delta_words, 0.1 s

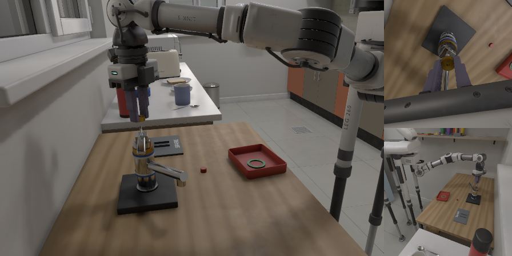R -132 202 639, 0 100 0, 56 0 83, 22. Base. Camera 413, -2 35 94, 100 5 0

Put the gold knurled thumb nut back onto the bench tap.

R right 1 near 2 tipaway 0 close 22 B500500500
